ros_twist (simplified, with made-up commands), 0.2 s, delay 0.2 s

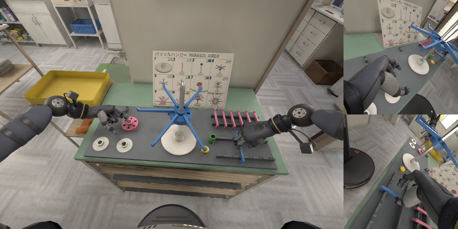R 397 -304 88, 1 -1 -100, 7 100 -1, 30, tips 15 24 125, 24 69 125, 7 70 125, -10 40 66, -21 39 60. L 462 209 144, -44 -66 -60, -89 43 17, 38, tips 15 -10 124, 15 -83 126, 6 -44 74, -10 -40 66, -21 -39 60. Base. Head 0 51. Camera 126 0 629, 63 0 -78, 0 -100 0

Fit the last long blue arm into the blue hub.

right_twist: {linear: {x: 0.000, y: 0.004, z: -0.085}, angular: {x: 0.00, y: 0.00, z: 0.00}}
right_gripper: {position: 0.019}
right_thumb: {thumb_x: 0.000, thumb_y: 0.005, thumb_z: 0.000}
right_index: {index_x: 0.000, index_y: -0.012, index_z: -0.004}
right_middle: {middle_x: 0.000, middle_y: -0.009, middle_z: 0.000}
right_ring: {ring_x: 0.000, ring_y: 0.000, ring_z: 0.000}
right_little: {little_x: 0.000, little_y: 0.000, little_z: 0.000}
left_twist: {linear: {x: 0.000, y: 0.000, z: 0.000}, angular: {x: 0.00, y: 0.00, z: 0.00}}
left_gripper: {position: 0.039}
left_thumb: {thumb_x: 0.000, thumb_y: 0.000, thumb_z: 0.000}
left_index: {index_x: 0.000, index_y: 0.000, index_z: 0.000}
left_middle: {middle_x: 0.000, middle_y: 0.000, middle_z: 0.000}
left_ring: {ring_x: 0.000, ring_y: 0.000, ring_z: 0.000}
left_little: {little_x: 0.000, little_y: 0.000, little_z: 0.000}
cmd_vel: {linear: {x: 0.000, y: 0.000}, angular: {z: 0.00}}
head: {pan: 0.00, tilt: 0.00}
